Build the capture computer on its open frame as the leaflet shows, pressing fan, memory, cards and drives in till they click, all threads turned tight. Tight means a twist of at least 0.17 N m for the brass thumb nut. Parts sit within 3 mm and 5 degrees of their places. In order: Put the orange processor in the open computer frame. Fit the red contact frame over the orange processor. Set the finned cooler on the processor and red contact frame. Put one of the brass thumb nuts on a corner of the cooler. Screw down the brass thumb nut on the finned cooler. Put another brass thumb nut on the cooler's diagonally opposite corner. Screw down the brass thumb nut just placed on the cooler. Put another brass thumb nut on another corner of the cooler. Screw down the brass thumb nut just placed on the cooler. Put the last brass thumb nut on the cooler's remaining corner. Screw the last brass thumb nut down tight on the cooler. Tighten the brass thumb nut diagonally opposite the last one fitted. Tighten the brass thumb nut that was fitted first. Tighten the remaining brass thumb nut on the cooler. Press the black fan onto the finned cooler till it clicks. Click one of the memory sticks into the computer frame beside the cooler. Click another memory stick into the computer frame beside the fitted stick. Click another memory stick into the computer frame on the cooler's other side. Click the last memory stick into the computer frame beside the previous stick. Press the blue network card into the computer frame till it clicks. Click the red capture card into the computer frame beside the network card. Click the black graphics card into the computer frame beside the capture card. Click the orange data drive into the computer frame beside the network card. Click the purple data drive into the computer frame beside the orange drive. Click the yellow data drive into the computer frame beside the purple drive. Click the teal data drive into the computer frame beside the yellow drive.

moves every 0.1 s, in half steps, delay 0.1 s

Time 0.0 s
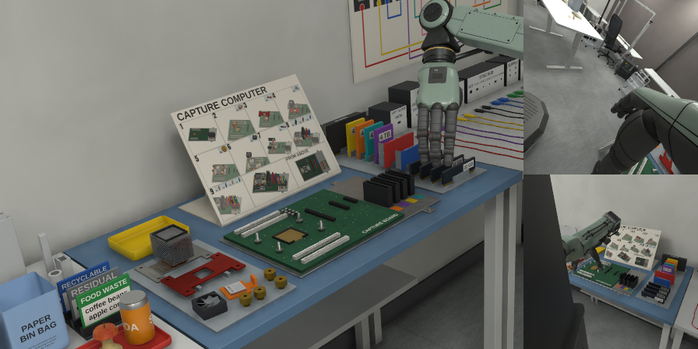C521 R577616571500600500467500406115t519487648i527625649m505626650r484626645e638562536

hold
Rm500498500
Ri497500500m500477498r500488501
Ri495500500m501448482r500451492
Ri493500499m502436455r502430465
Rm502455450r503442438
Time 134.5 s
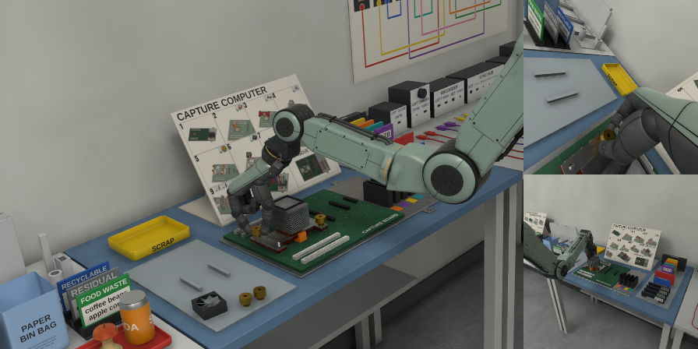C521 R476657588506600500409505540011t521535649i521576651m508554584r486550575e572613532

Rt490500500i509500500
Rt485505500i515495500
Rt484509500i515492500
Rt491509499i508492499
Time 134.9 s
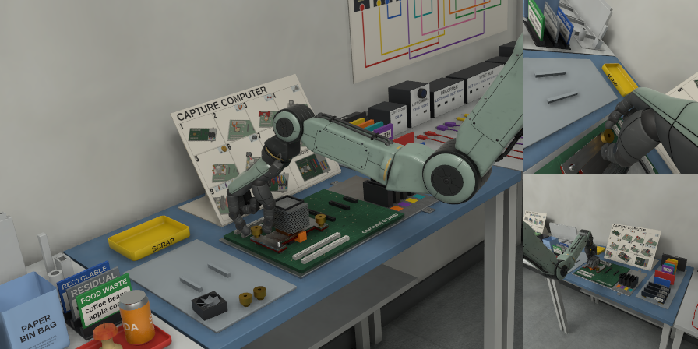C521 R476657588506600500409505540013t511533649i530577650m508554584r486550575e572613532

Rt501510499i500491498
Rt508511499i494489497
Rt510510499i494489497
Rt509506500i495493498
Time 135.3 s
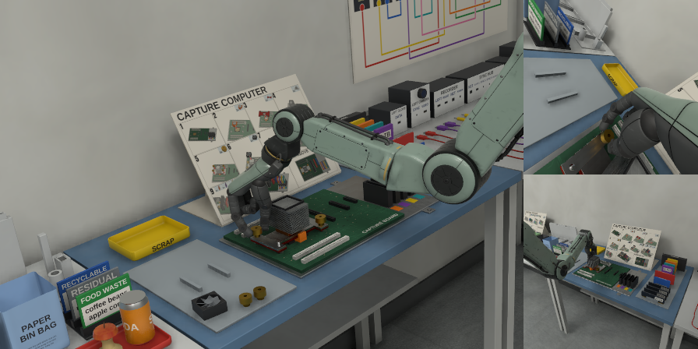C521 R476657588506600500409505540000t505544648i536566649m508554584r486550575e572613532

Rt510505500i495494498
Rt511505499i495494497
Rt512506498i494494497
Rt512507498i493493497
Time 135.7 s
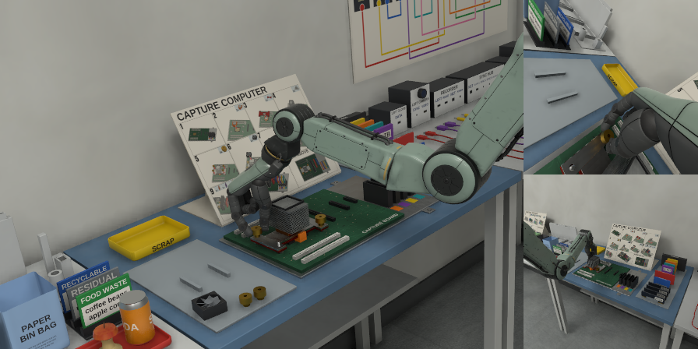C521 R476657588506600500409505540001t508542649i533568650m508554584r486550575e572613532

Rt513508497i493493496
Rt513509497i494491497
Ri496490497
Rt509512497
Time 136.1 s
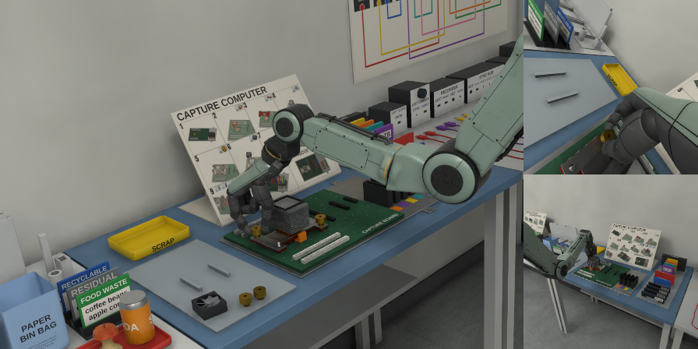C521 R476657588506600500409505540008t516537649i525573650m508554584r486550575e572613532

Rt503498500i498502500
Rt502495500i499505500
Rt500495499
Rt493498500i506502500
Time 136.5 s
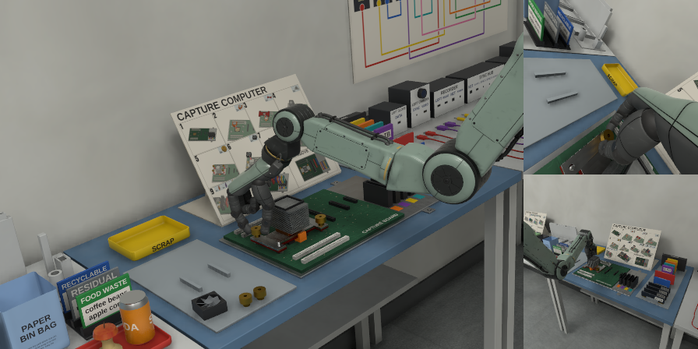C521 R476657588506600500409505540012t521534649i521576650m508554584r486550575e572613532

R500500500t486503500i513497500
Rt483508500i516493499
Rt488509499i511491499
Rt497509500i503491499
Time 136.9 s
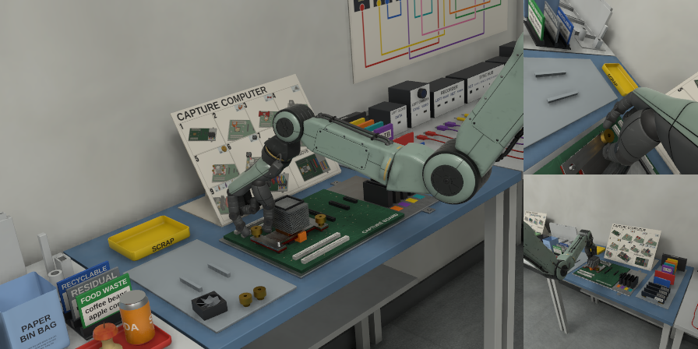C521 R476657588506600500409505540011t508535649i534575650m508554584r486550575e572613532

Rt505510499i496490498
Rt509511499i493489497
Rt510507500i494492498
Rt510506500i495493498
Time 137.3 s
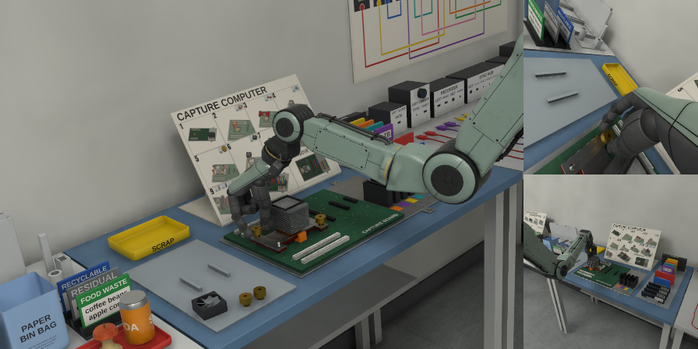C521 R476657588506600500409505540000t505543649i536567650m508554584r486550575e572613532

Rt510506499i495493497
Rt511506498i494493496
Rt512506497i493493496
Rt513508497i493492496
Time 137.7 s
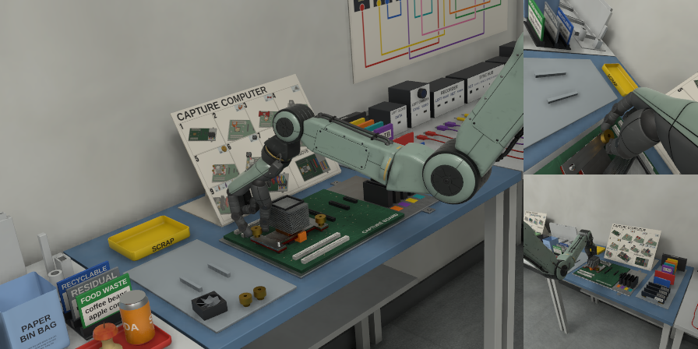C521 R476657588506600500409505540003t508540649i532570650m508554584r486550575e572613532

Rt513510497i494491497
Rt511511497i495490497
Rt508512497
Rt503499500i498501500
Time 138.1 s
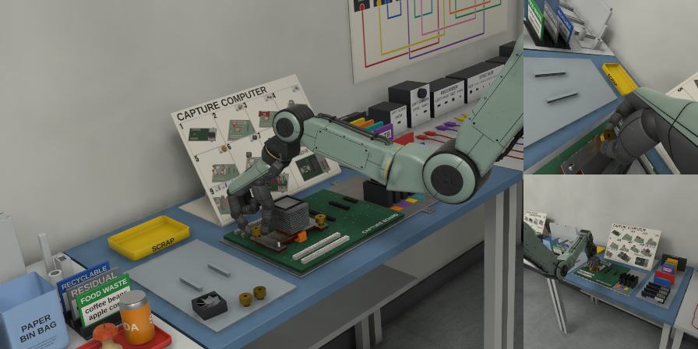C521 R476657588506600500409505540008t519537649i523574650m508554584r486550575e572613532

Rt501496500i499504500
Rt500495500i499504500
Rt496497499i504503499
Rt488500500i510499500
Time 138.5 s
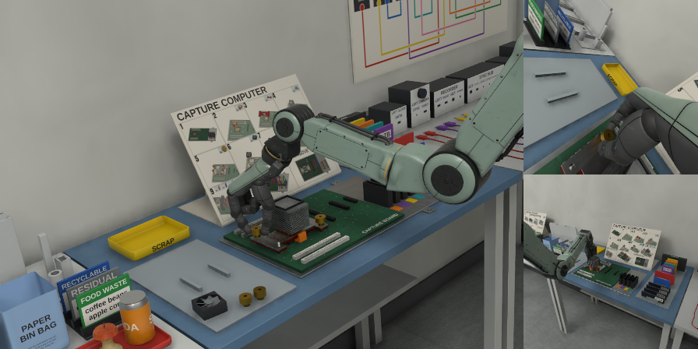C521 R476657588506600500409505540013t521533649i521577650m508554584r486550575e572613532

Rt483506500i515495500
Rt485509500i514492500
Rt494510499i507491499
Rt503510499i499490498
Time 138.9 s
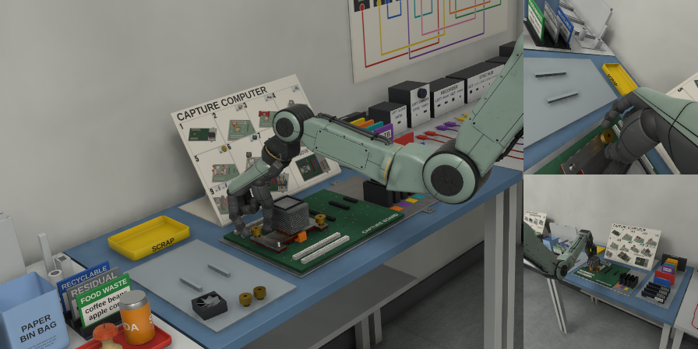C521 R476657588506600500409505540008t505537649i536574650m508554584r486550575e572613532

Rt508511499i493489497
Rt510507500
hold
Rt510505499i495494498
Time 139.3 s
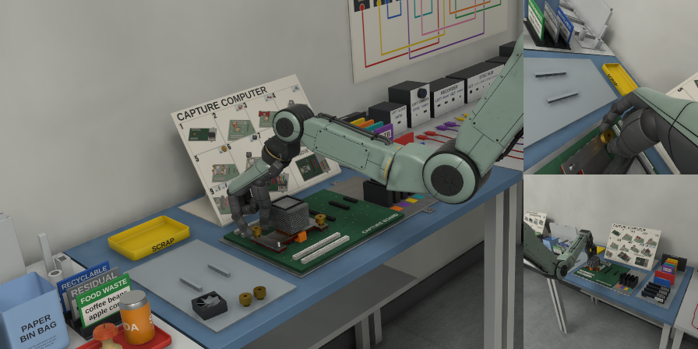C521 R476657588506600500409505540000t506543649i535567649m508554584r486550575e572613532

Rt511505498i495494497
Rt512506498i494494497
Rt512507498i493493497
Rt513508498i493493497
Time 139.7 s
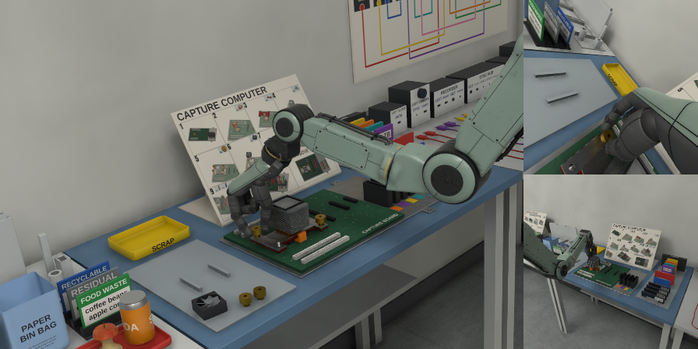C521 R476657588506600500409505540003t510540649i532570650m508554584r486550575e572613532

Rt512510497i494491497
Rt511511497i496490497
Rt505500500i496501500
Rt503498499i498503499
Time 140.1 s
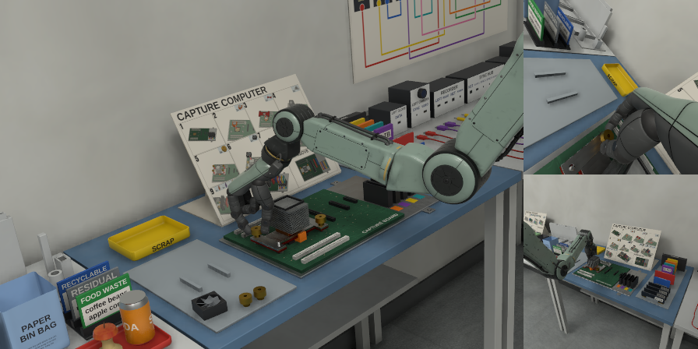C521 R476657588506600500409505540009t519536649i523574650m508554584r486550575e572613532

Rt501495499i499504499
Rt499496499i502503499
Rt492498500i508501500
Rt485504500i514496500
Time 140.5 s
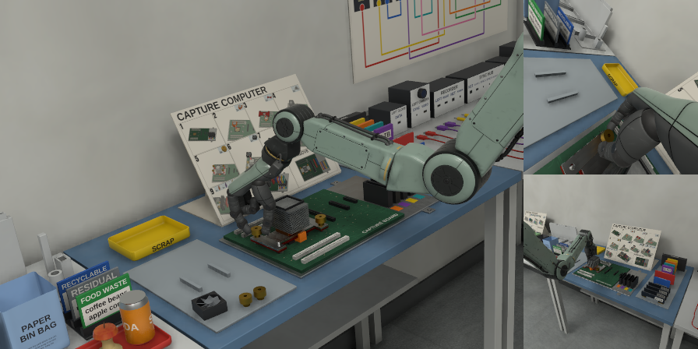C521 R476657588506600500409505540015t521532648i521578650m508554584r486550575e572613532

Rt483508500i515492500
Rt489510500i509491500
Rt499510500i501491499
Rt507511499i495490498
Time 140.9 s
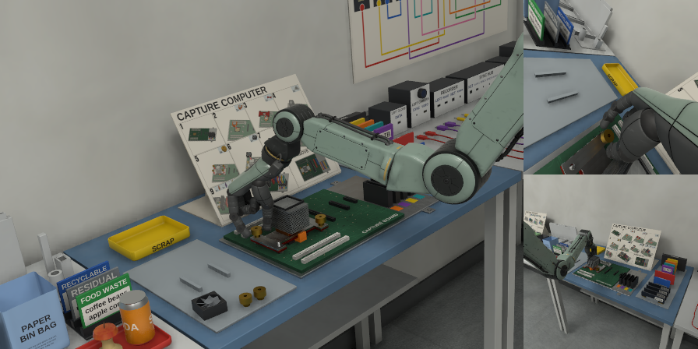C521 R476657588506600500409505540005t503538649i538571650m508554584r486550575e572613532

Rt510511499i494489497
Rt510506500i495492498
Ri495493497
Rt510506499i494494497
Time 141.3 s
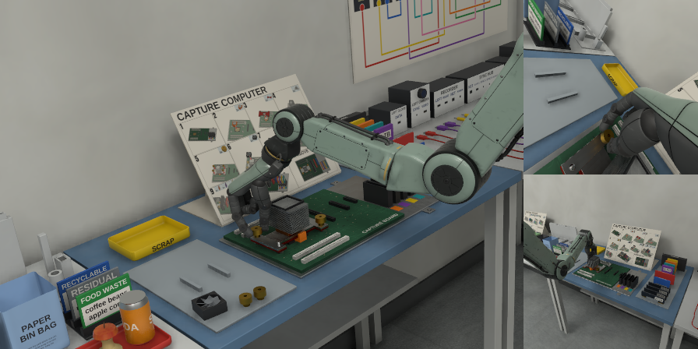C521 R476657588506600500409505540000t506543649i536567650m508554584r486550575e572613532

Rt511506498i493494497
Rt513506497i493493496
Rt514508497i493492496
Rt513509497i494491496
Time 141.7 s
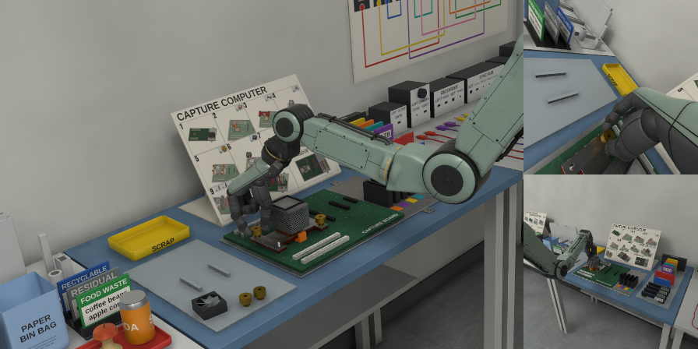C521 R476657588506600500409505540005t510539649i530571650m508554584r486550575e572613532

Rt511511497i495490497
Rt508512497
Rt502499500i498501500
Rt500496500i499504500
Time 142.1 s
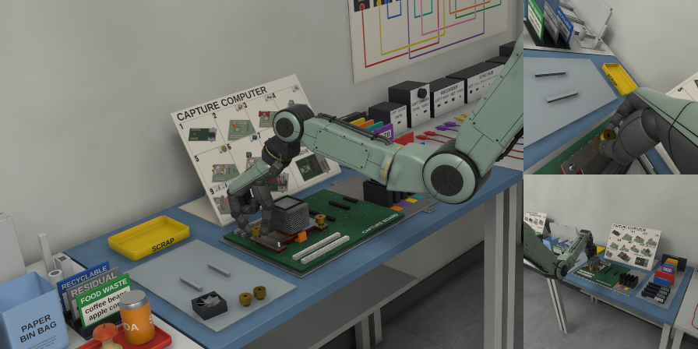C521 R476657588506600500409505540009t522536649i521574650m508554584r486550575e572613532

Rt499495500i500504500
Rt494497500i505502500
Rt487502500i511498500
Rt483507500i515494500
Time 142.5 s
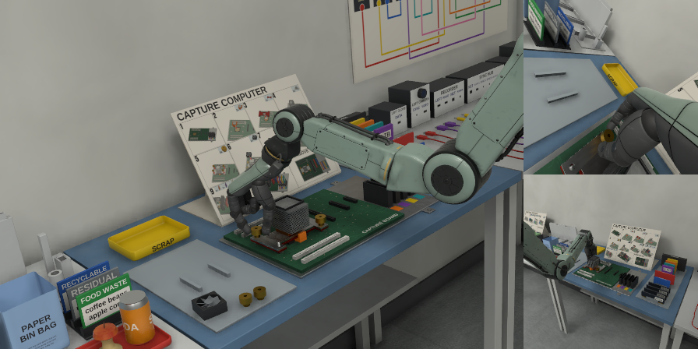C521 R476657588506600500409505540015t520532649i522578650m508554584r486550575e572613532

Rt486509499i513492499
Rt495509499i505492499
Rt504510499i497490498
Rt509511499i493489497
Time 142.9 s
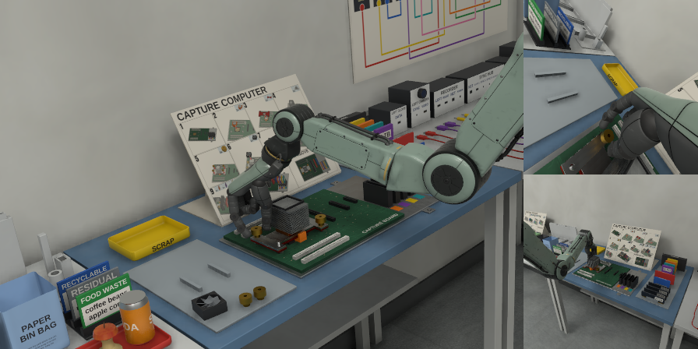C521 R476657588506600500409505540003t503540649i538570650m508554584r486550575e572613532

Rt510506500
Rt510505500i496493498
Rt510505499i495494498
Rt511506498i494494497
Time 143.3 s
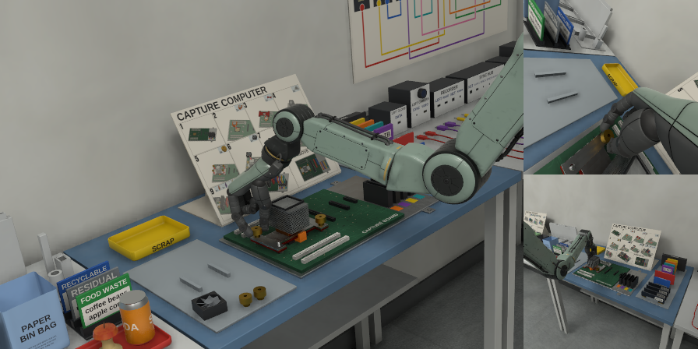C521 R476657588506600500409505540000t507543649i535567650m508554584r486550575e572613532

Rt511506498i493494497
Rt512507497i493493496
Rt512509497i494492496
Rt512510497i495491497
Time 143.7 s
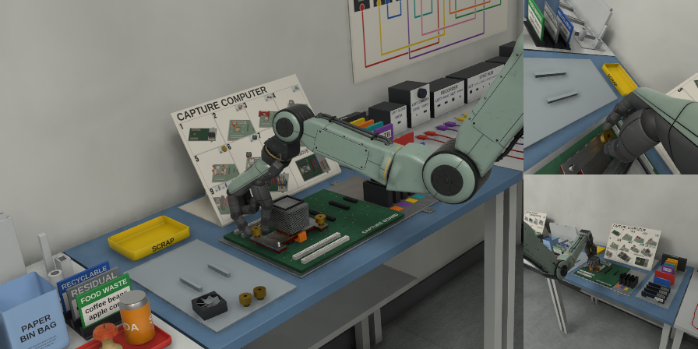C521 R476657588506600500409505540006t512538649i528572650m508554584r486550575e572613532

Rt510511497
Rt505499500i497501500
Rt502497500i498503500
Rt501495500i499504500
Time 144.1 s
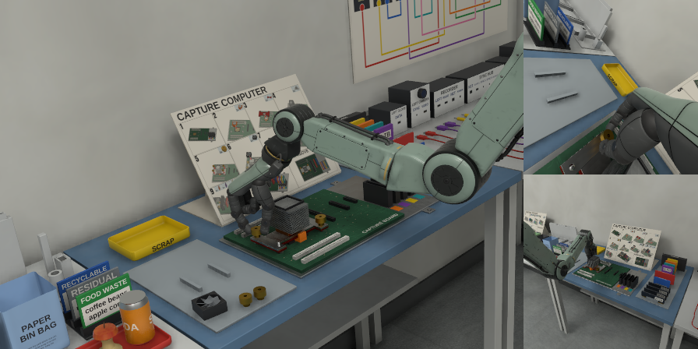C521 R476657588506600500409505540009t521536649i521575650m508554584r486550575e572613532

Rt497496500i502503500
Rt490500500i509500500
R500500500t485505500i515496500
Rt484509500i515492500
